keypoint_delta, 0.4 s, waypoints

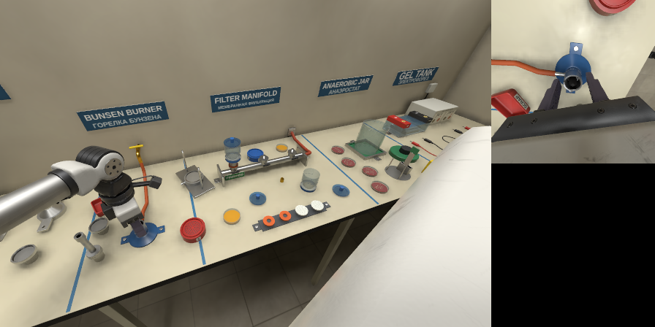R -301 485 323, 0 100 0, 64 0 -77, 48. Base. Camera 536, 0 63 78, 100 0 0

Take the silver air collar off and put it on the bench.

R500500500517501480484500520
